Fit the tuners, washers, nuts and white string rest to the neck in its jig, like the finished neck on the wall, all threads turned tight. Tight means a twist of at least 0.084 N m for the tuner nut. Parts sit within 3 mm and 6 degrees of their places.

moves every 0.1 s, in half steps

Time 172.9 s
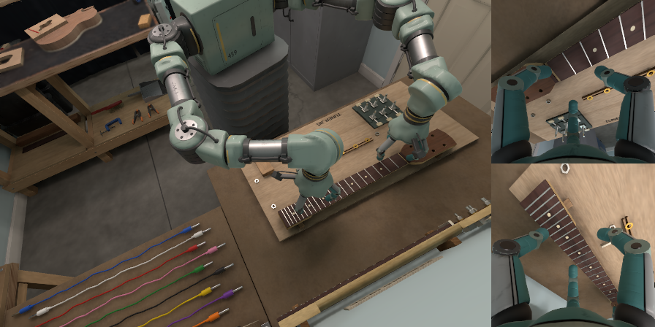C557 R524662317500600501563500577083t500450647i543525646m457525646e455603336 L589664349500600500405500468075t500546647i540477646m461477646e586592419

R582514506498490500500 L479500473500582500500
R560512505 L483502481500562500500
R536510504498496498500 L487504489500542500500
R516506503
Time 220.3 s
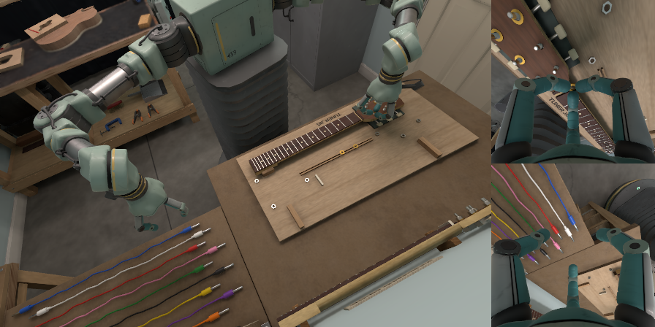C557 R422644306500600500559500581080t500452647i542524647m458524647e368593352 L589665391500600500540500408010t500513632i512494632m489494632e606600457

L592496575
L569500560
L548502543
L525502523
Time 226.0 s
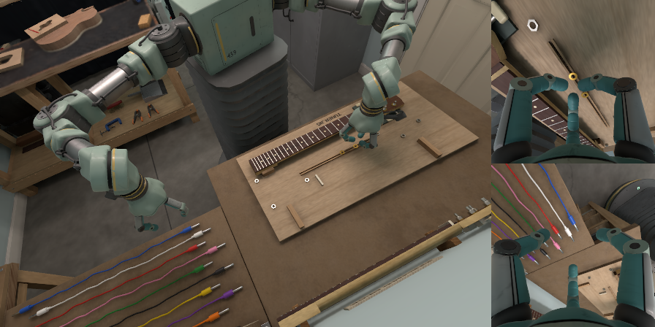C557 R422644306500600500559500581080t500452647i542524647m458524647e368593352 L569671367500600500539500408018t500517632i515492632m485492632e595605433

L500498504500498500500
hold
hold
hold
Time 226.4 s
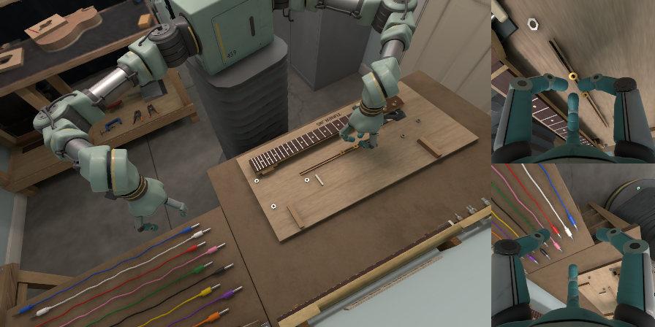C557 R422644306500600500559500581080t500452647i542524647m458524647e368593352 L569671367500600500540500408018t500517632i515492632m485492632e595605433

L502510504
L502522504
L502534502
L500536502
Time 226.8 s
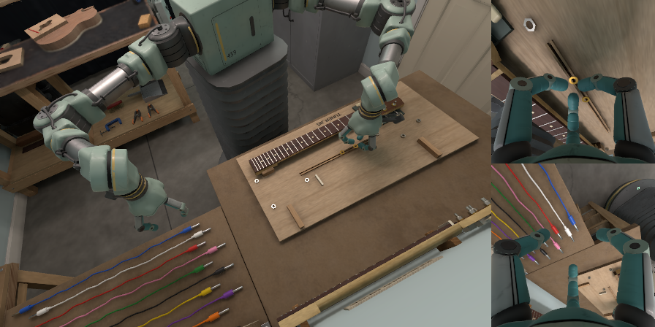C557 R422644306500600500559500581080t500452647i542524647m458524647e368593352 L569675367500600500540500408018t500517632i515492632m485492632e595607433

L500532502
L500524504
L502514504
Lt500496500i497502500m503502500
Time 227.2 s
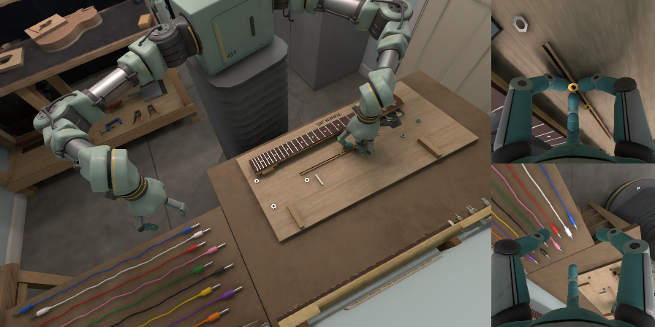C557 R422644306500600500559500581080t500452647i542524647m458524647e368593352 L569679367500600500540500408018t500517632i515492632m485492632e594610433

Lt500495500i496502500m504502500
L500500502
Lt500496500i496502500m504502500
Lt500501500i500500501m500500501
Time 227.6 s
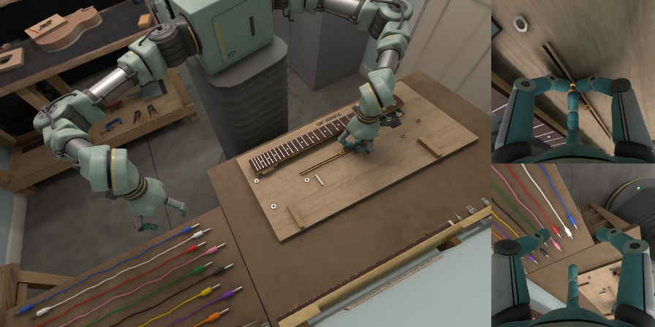C557 R422644306500600500559500581080t500452647i542524647m458524647e368593352 L569679367500600500540500408010t500512633i512493633m489493633e594610433

Lt500499499i497502498m502502498
Lt500498498i495503497m504503497
hold
Lt500497498
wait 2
L500494502
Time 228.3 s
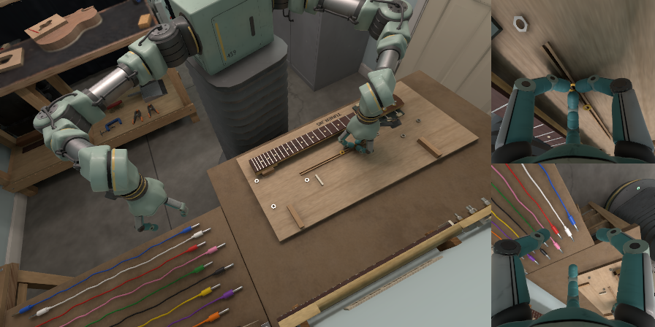C557 R422644306500600500559500581080t500452647i542524647m458524647e368593352 L569679367500600500540500408010t500513632i512493632m489493632e594610433

L502484504
L504460506
L511438517
L530428542
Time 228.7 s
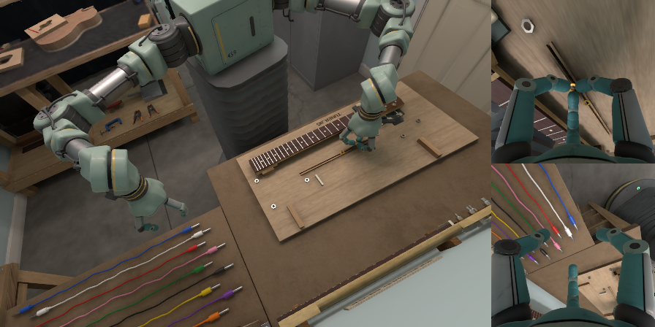C557 R422644306500600500559500581080t500452647i542524647m458524647e368593352 L570675368500600500540500408010t500513632i511493633m488494632e595607433

L550432571
L569450594
L579468604
L579484604500500502500
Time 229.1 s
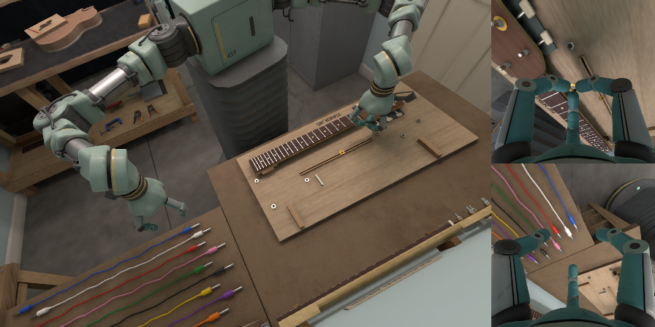C557 R422644306500600500559500581080t500452647i542524647m458524647e368593352 L580665381500600500540500408010t500513632i511493633m488494632e603600448

L573492596
L556498575
L539502554
L520502531
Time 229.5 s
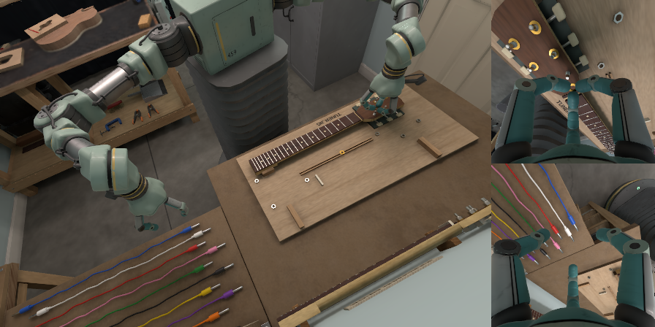C557 R422644306500600500559500581080t500452647i542524647m458524647e368593352 L591665395500600500540500408010t500513632i511493633m488494632e608599463

hold
hold
hold
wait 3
L498500502
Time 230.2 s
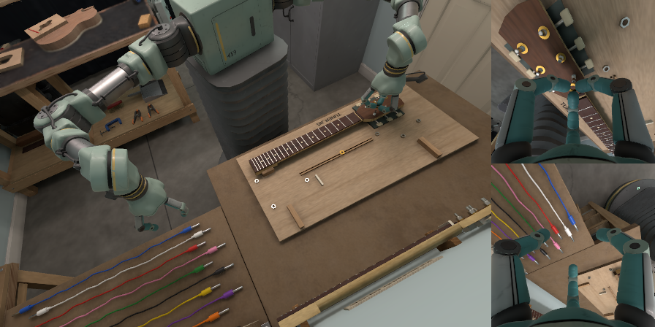C557 R422644306500600500559500581080t500452647i542524647m458524647e368593352 L592665396500600500540500408010t500513632i511493633m488494632e608599465

L498506500
L498510500
L498512502
L498512502
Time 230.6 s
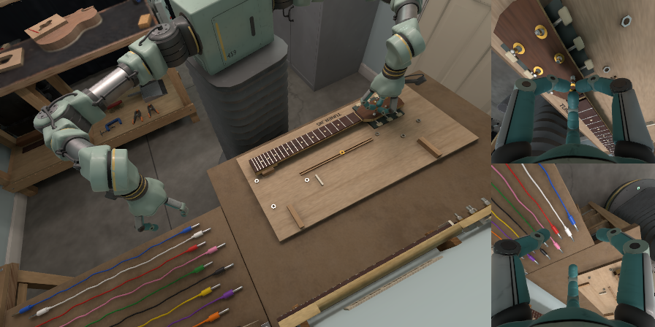C557 R422644306500600500559500581080t500452647i542524647m458524647e368593352 L592667396500600500540500408010t500513632i511493633m488494632e608600465

L500512504
L500512502
L500512502
L500512502
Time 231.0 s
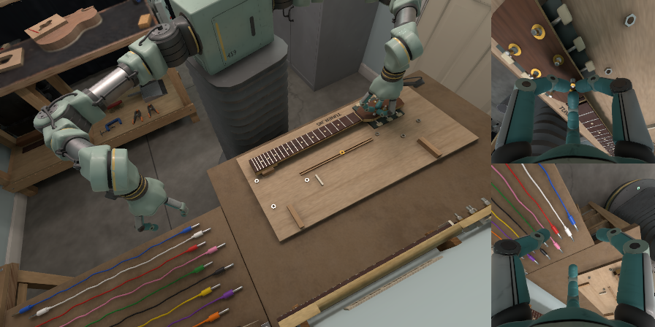C557 R422644306500600500559500581080t500452647i542524647m458524647e368593352 L591669396500600500540500408010t500513632i511493633m488494632e608601465

L500510502
L500510504
L500510502
L500512502
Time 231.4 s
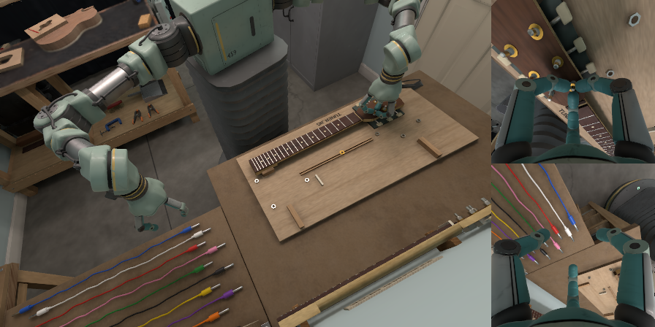C557 R422644306500600500559500581080t500452647i542524647m458524647e368593352 L591672396500600500540500408010t500513632i511493633m488494632e608603464

L500510502
L500510502
hold
hold
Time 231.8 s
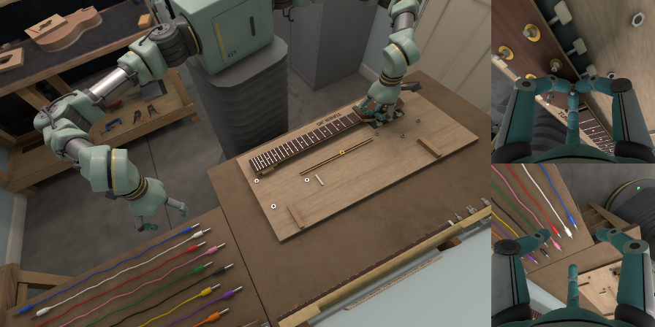C557 R422644306500600500559500581080t500452647i542524647m458524647e368593352 L591673396500600500540500408010t500513632i511493633m488494632e608604464

L500500504
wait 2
Li497503497m504501498
Lt500499499i499501499m501500499
Lt500501500i501500500m499500500
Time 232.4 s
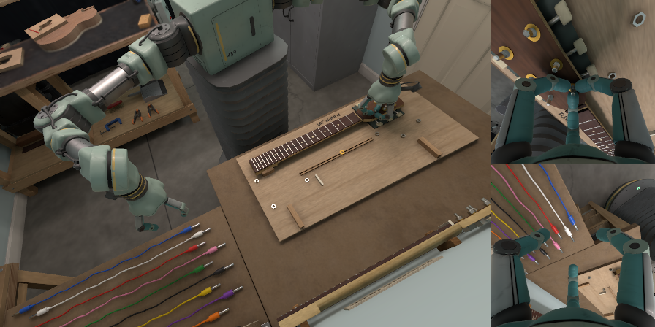C557 R422644306500600500559500581080t500452647i542524647m458524647e368593352 L591674396500600500540500408010t500513632i512493633m489493632e608604464

Lt500502500i502499500m498499500
Lt500504500i503498500m496498500
Li503498500m497498500
hold
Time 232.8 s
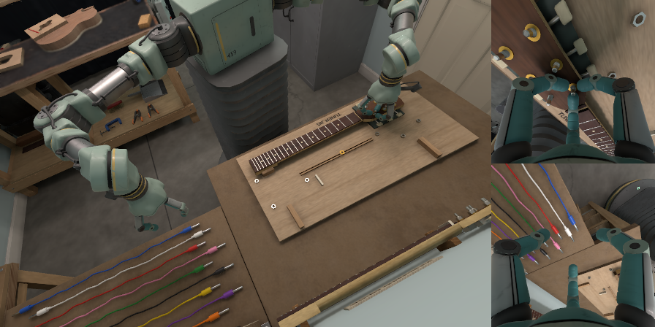C557 R422644306500600500559500581080t500452647i542524647m458524647e368593352 L591674396500600500540500408016t500516632i514492633m486492632e608604464

Lt500501500
L500496502
L500488502
L500478502500502500500
L494462496500508500500
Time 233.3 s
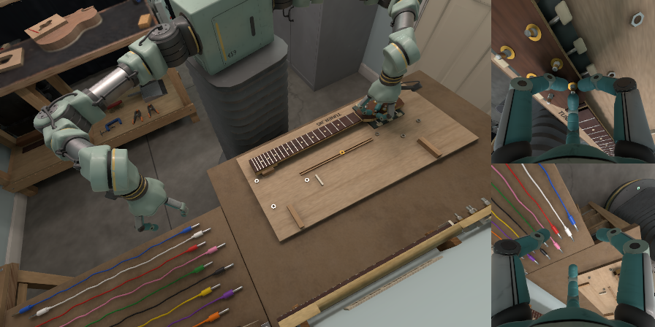C557 R422644306500600500559500581080t500452647i542524647m458524647e368593352 L591672396500600500540500408018t500517632i515491633m485492632e608603464

L485452487500518500500
L458458460498538500500
L431476434500558500500
L410492415500572500500
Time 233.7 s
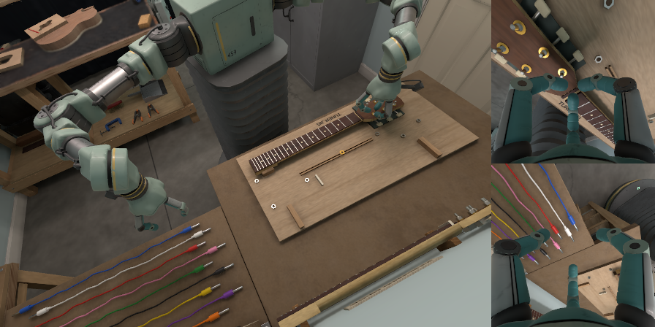C557 R422644306500600500559500581080t500452647i542524647m458524647e368593352 L586666391500600500522500402018t500517632i515491633m485492632e607599458

L403496407500578498500
L403498407498578500500
L403498409498578500500
L408502415500574500500
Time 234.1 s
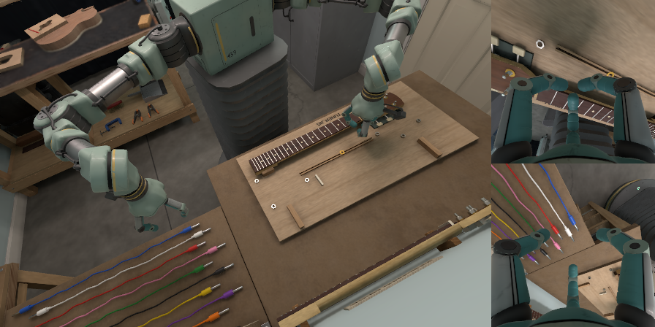C557 R422644306500600500559500581080t500452647i542524647m458524647e368593352 L569666374500600500476500403018t500517632i515491633m485492632e599598438

L416508422500570500500
L439518443498556500500
L464528466498540500500
L487524487498522500500
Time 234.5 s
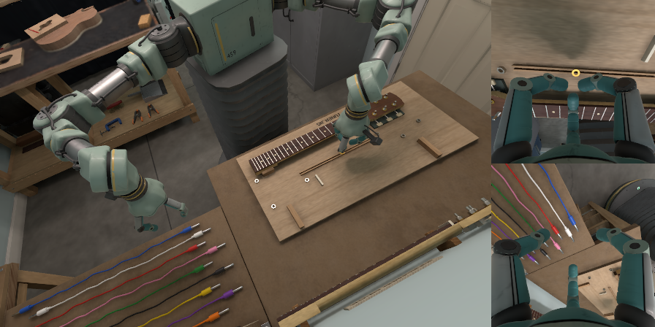C557 R421644306500600500559500581080t500452647i542524647m458524647e368593352 L557669363500600500444500417018t500517632i515491633m485492632e590598425

L496514500
hold
hold
hold
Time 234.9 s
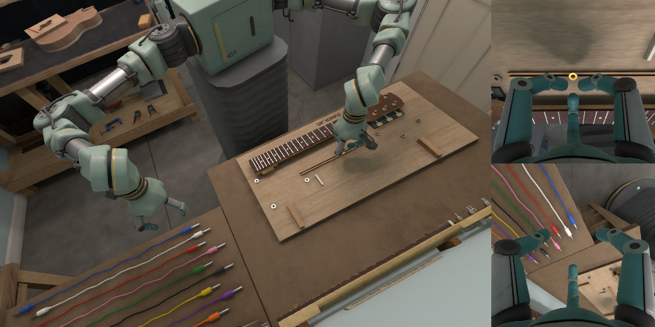C557 R422644306500600500559500581080t500452647i542524647m458524647e368593352 L557671362500600500440500420018t500517632i515491633m485492632e590599424

hold
hold
hold
L502510502
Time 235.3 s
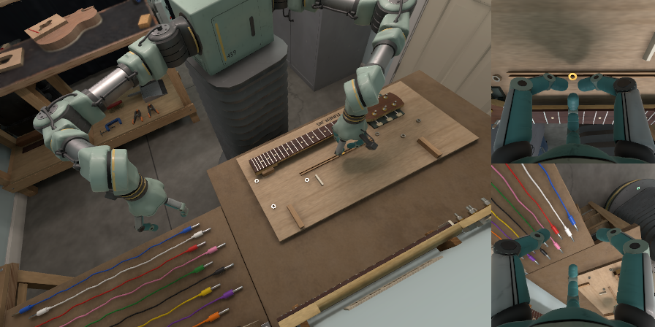C557 R422644306500600500559500581080t500452647i542524647m458524647e368593352 L557671362500600500440500420018t500517632i515491633m485492632e590599424

L502524502
L502536502
L500538504
L500532504
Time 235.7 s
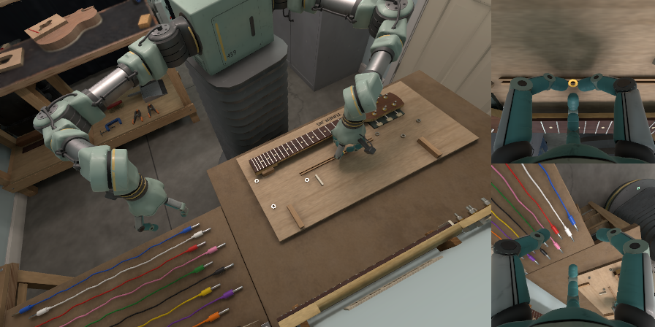C557 R422644306500600500559500581080t500452647i542524647m458524647e368593352 L557677362500600500440500420018t500517632i515491633m485492632e589602424

L500524502
hold
Lt500496500i496502500m503502500
L500500504t500495500m504502500
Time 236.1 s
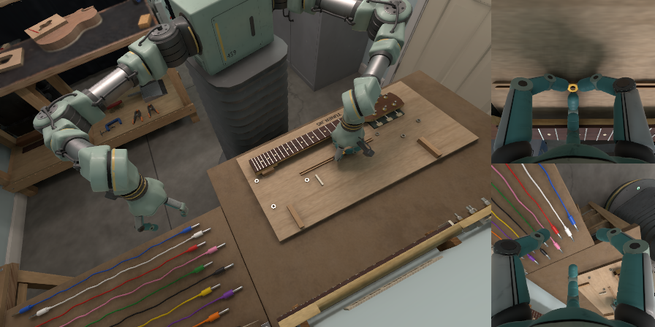C557 R422644306500600500559500581080t500452647i542524647m458524647e368593352 L557679362500600500440500420015t500515632i513492632m486492632e589604423

Li496502500
Lt500496500i496502500m504502500
Lt500499500i499501500m502501500
Lt500499499i498502498m503502498
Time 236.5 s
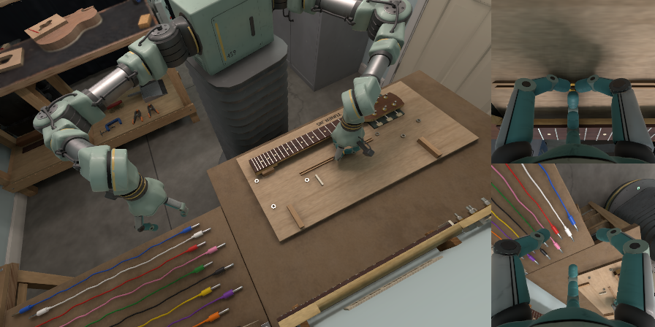C557 R422644306500600500559500581080t500452647i542524647m458524647e368593352 L557679362500600500440500420010t500512633i511493633m488493633e589604423

Lt500498497i496503496m505503496
Lt500498498
Li495502497m504502497
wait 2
L502492502
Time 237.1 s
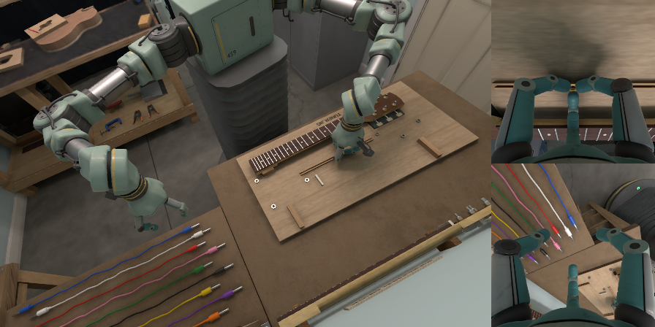C557 R422644306500600500559500581080t500452647i542524647m458524647e368593352 L557679362500600500440500420010t500513632i512494632m488494632e589604423

L502484504
L504464506
L507446514500498500500
L524434537
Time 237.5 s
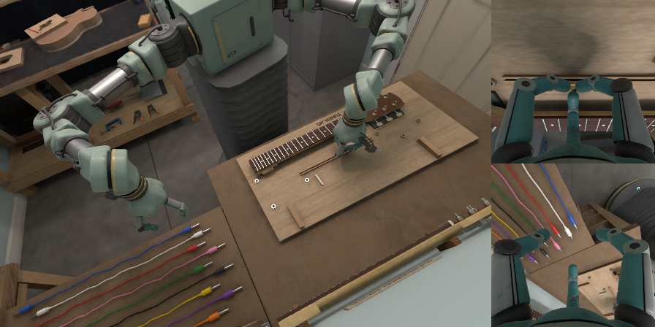C557 R422644306500600500559500581080t500452647i542524647m458524647e368593352 L558674363500600500441500420010t500513632i512494632m488494632e590601424

L541434564
L558448587500496502500
L567466600
L571482604
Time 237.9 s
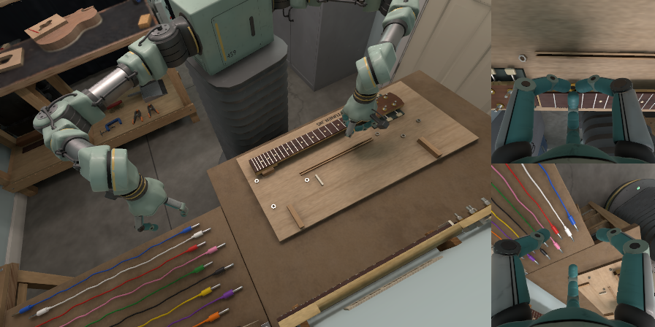C557 R422644306500600500559500581080t500452647i542524647m458524647e368593352 L567665377500600499442499418010t500513632i512494632m488494632e598595437

L571490606502498500500
L569494606502496500500
L569494604
L567496600
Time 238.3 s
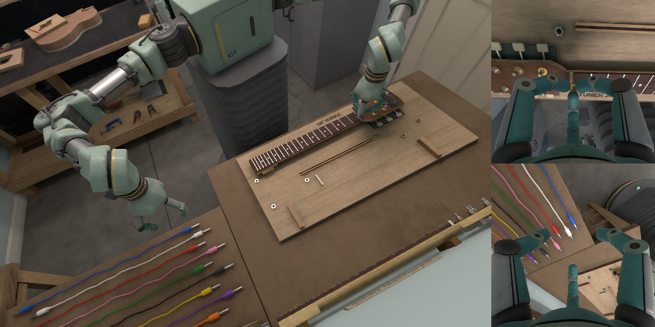C557 R422644306500600500559500581080t500452647i542524647m458524647e368593352 L579665395500600500444500417010t500513632i512494632m488494632e606594456

L560496589500498500500
L546500570
L532502548
L517502527
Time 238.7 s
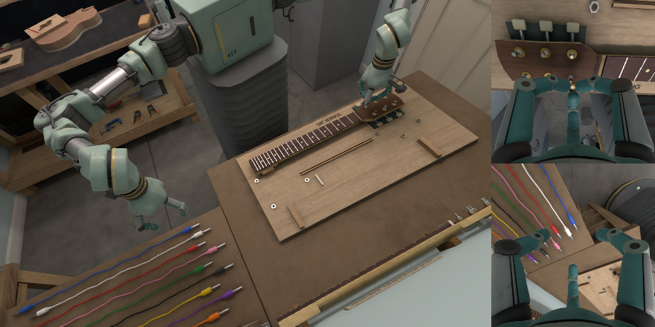C557 R422644306500600500559500581080t500452647i542524647m458524647e368593352 L587665406500600500444499417010t500513632i512494632m488494632e609593471

hold
hold
hold
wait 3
L500500502
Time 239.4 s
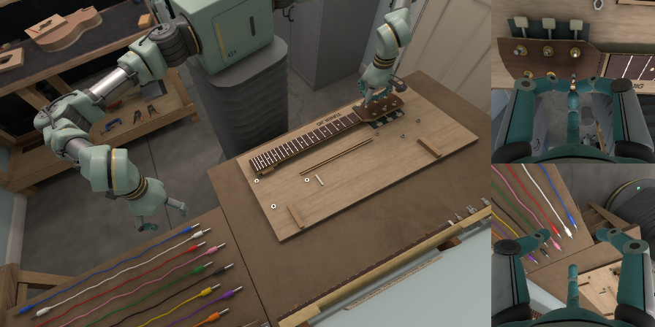C557 R422644306500600500559500581080t500452647i542524647m458524647e368593352 L587665407500600500444500417010t500513632i512494632m488494632e609593473

L498506502
L498510502500498500500
L498512502
L500512502
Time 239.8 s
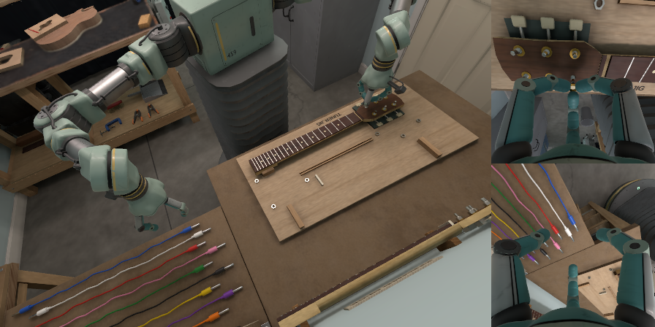C557 R422644306500600500559500581080t500452647i542524647m458524647e368593352 L587667406500600500445500417010t500513632i512494632m488494632e609594472

L500512502
L500512504
L500512504
L500512502
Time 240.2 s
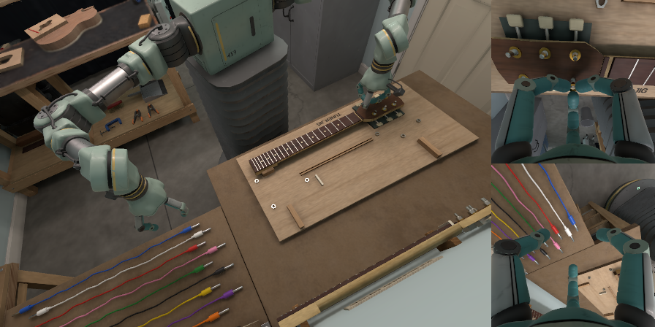C557 R422644306500600500559500581080t500452647i542524647m458524647e368593352 L587669406500600500445500417010t500513632i512494632m488494632e609595472

L500512502
L500510502
L500510502
L500510502
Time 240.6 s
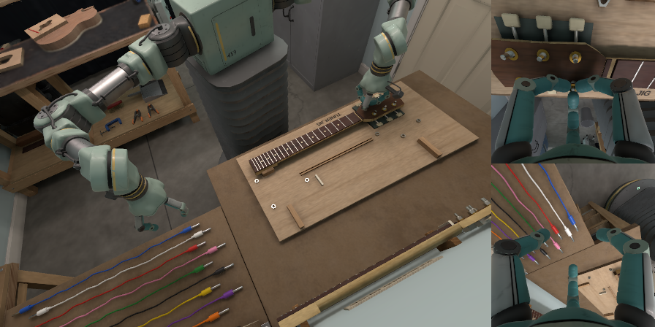C557 R422644306500600500559500581080t500452647i542524647m458524647e368593352 L587672406500600500445500417010t500513632i512494632m488494632e609597472

L500510502
L500510502
hold
hold
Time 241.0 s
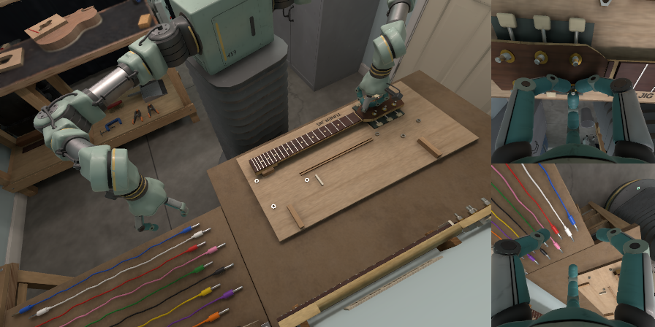C557 R422644306500600500559500581080t500452647i542524647m458524647e368593352 L587673406500600500445500417010t500513632i512494632m488494632e609598472

L500500504
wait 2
Li497501499
Lt500499499i499500499m501501499
Lt500501500i501500500m499500500
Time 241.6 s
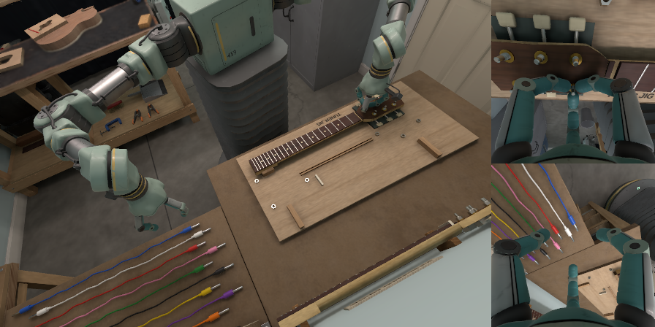C557 R422644306500600500559500581080t500452647i542524647m458524647e368593352 L587674406500600500445500417010t500513632i512494632m488494632e609598472

Lt500502500i502499500m498499500
Lt500503500i503498500m497498500
Lt500503500
hold
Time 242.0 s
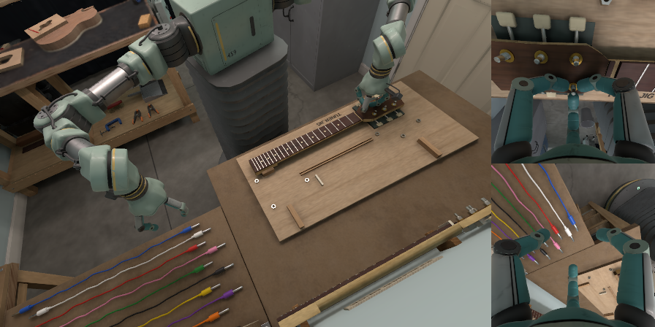C557 R422644306500600500559500581080t500452647i542524647m458524647e368593352 L587674407500600500445500417016t500515632i514492632m486492632e609598472

hold
L500496502
L500488502t500501500
L500478502t500501501i500500501
L500464500500490500500
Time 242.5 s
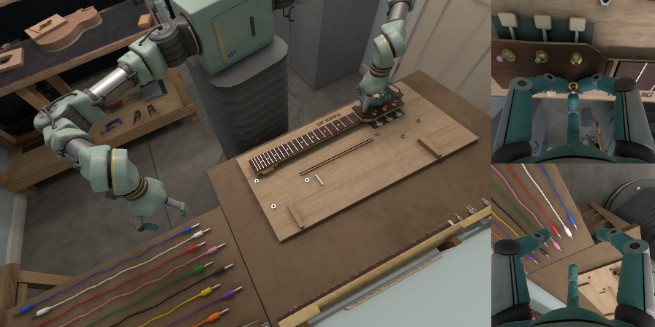C557 R422644306500600500559500581080t500452647i542524647m458524647e368593352 L587672407500600500445500417018t500517632i515492632m485492632e609597472

L504456494500478500500
L513460483500452498500
L524474469500428498500
L530488457500410500500
